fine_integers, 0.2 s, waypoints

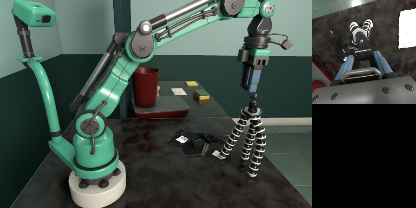R 324 -235 269, 1 -1 -100, -74 -67 0, 37. Camera -205 -377 416, 69 61 -39, 66 -75 2
32436,-23457,26903,28669,-12707,173,3729

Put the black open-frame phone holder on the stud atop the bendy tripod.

33345,-24586,26468,28658,-12709,196,2725
